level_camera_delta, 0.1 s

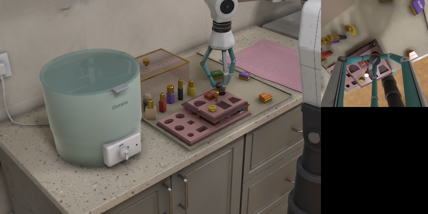R 176 792 1459, 0 100 0, 93 0 -36, 30, tips 0 -20 199, 20 12 199, -18 11 199. Base. Camera 879, -2 51 86, 100 4 0

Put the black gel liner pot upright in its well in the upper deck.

R499502501500500500486t500511497i483491494m514492495 B500500500
